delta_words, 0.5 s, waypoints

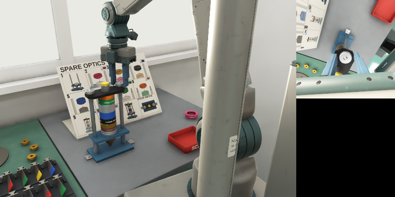R -101 286 835, 0 100 0, 88 0 -48, 39. Camera 541, -1 39 92, 100 1 0

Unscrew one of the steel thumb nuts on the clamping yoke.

R down 1 cw 34 close 39
